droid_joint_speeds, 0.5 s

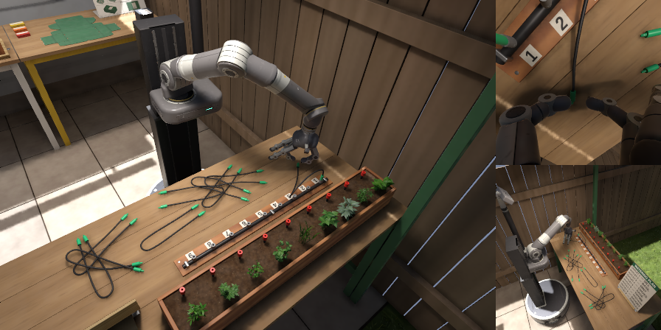R joints -12 57 43 91 152 -67 40, 505 367 872, -3 -10 -99, -63 -77 10, 23, tips 0 -24 157, 30 125 157, 0 23 160, -30 125 157. Torso joints 799. Base. Camera 1258 -405 1873, -59 39 -70, 52 85 4

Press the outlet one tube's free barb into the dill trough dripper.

[-0.05, 0.06, 0.01, -0.04, -0.06, -0.01, 0.33, 0.84, 0.000, 0.000, 0.000, 0.000, 0.000, 0.000, 0.000, 0.000, 0.000, 0.000, 0.000, 0.000, 0.001, 0.000, 0.000, 0.000]
